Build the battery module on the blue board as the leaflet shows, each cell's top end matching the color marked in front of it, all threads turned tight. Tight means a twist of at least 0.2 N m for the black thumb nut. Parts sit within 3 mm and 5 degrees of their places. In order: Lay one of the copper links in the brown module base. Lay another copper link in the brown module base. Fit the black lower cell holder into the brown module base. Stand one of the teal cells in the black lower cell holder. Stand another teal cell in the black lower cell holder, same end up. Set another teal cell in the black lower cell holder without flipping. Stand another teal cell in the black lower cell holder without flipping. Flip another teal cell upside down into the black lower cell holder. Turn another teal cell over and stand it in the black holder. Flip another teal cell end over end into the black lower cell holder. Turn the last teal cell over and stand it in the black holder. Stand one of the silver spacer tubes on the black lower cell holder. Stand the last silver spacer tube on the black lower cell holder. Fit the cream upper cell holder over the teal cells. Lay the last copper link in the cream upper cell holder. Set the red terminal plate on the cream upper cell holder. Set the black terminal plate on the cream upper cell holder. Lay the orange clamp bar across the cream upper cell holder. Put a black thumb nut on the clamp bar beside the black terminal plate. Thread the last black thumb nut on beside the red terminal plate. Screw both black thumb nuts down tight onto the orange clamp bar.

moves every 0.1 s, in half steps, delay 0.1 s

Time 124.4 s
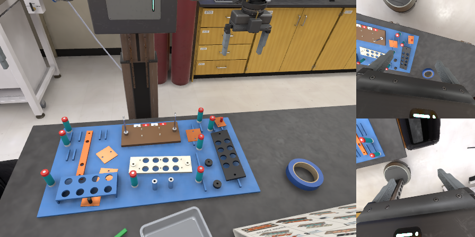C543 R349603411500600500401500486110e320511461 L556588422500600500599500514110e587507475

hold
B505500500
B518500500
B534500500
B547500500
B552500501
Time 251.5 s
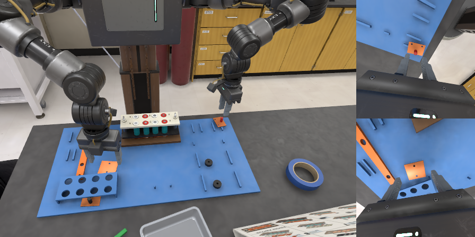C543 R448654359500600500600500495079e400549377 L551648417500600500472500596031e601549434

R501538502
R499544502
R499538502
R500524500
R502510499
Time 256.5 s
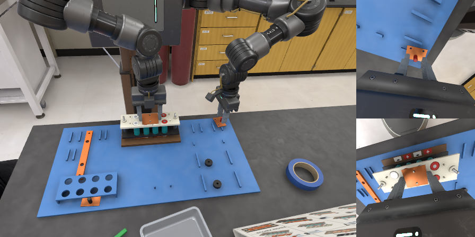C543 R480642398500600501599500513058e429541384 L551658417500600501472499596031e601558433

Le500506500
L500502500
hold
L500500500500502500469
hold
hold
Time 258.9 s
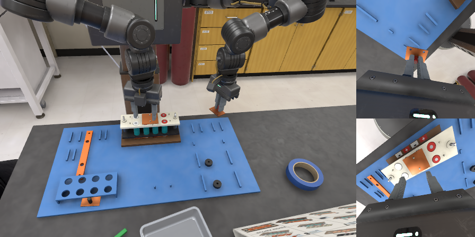C543 R475636388501600500595500469039e419539382 L542641415500600500433500574010e593545426

R458518422500600500500e452530484 L428474480500394500500
R458516422500600500500e457530487 L429476482500394500500
R457516423500600500500 L429474482500394500500
R456518421500600500500 L426474478500392500500
R456520421501600502500 L426474478500394500500e430474461
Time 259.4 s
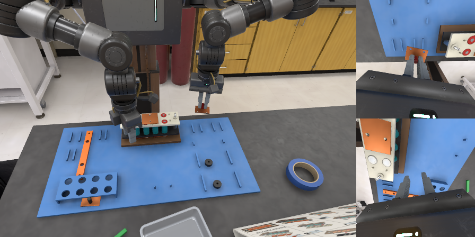C543 R464640369501600501539500408032e408547378 L525635409500600500400500493010e577539414

R458518422499600502500 L428474478500394500500e433474466
R457518423499600502500e484520496 L428474480500394500500e430478469
R459516424498600501500e489514499 L429474482500392500500e433480472
R458516422498600501500e493518498 L428474480500392500500e434480476
R458516420498600501500e499530498 L430478479498396501500e434486478
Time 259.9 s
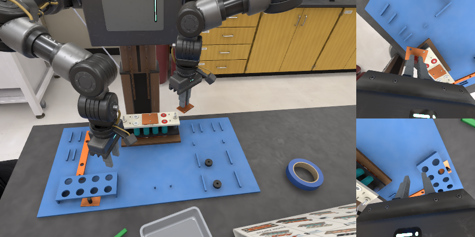C543 R454645350500600500456500410032e404553377 L507629404500600500444500417010e560533406

R456518421500598500500e506536498 L435486482500404500500e441494481
R459518424500596500500e518538499 L446506485500418500500
R463516431498588501500e525534502 L460536490501438502500
R473512445498570501500 L478552494501462502500
R481508461498548501500 L491548496
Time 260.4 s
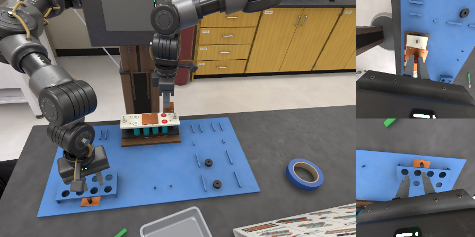C543 R443649331500600500405500469032e409561377 L493631400500600501509501400010e549537401

R490504480498528501500 L498532499498496501500
R495502491498512501500
hold
R500498500
hold
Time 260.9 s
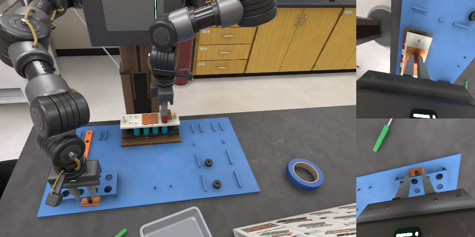C543 R441650327500600500401500487032e411563378 L493636400500600500513500401010e548541400

hold
hold
R501508502 L501504502
R499518502502500499500 L501510502
R499534502 L501514502
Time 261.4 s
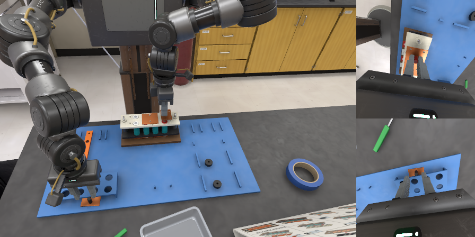C543 R441651327500600500401500486032e412564378 L493637400500600500513500401010e548542400

R501544502 L500514500
R501546502 L500514500
R500536500 L500512500
R498524501 L501508502
R499516502
